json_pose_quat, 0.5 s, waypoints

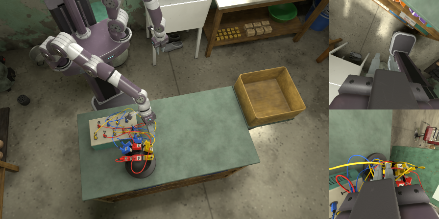R 647 50 220, 63 -13 -77, 76 -7 64, 11. L 212 370 250, 0 -1 -100, -1 -100 1, 26. Base. Camera 1028 -110 1446, -34 22 -91, 53 85 1
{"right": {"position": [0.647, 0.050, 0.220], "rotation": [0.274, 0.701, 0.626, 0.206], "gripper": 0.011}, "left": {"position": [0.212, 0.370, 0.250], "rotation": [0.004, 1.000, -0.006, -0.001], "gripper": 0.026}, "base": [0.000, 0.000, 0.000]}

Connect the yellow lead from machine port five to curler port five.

{"right": {"position": [0.654, 0.046, 0.212], "rotation": [0.280, 0.703, 0.622, 0.200], "gripper": 0.000}}
